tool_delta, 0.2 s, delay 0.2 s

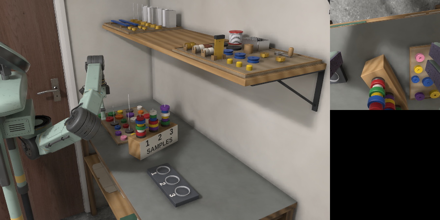R -309 583 1327, 0 100 0, -34 0 94, 120. Base. Camera 822, -1 39 92, 100 2 0

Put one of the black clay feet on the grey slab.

R500500500 B479558554
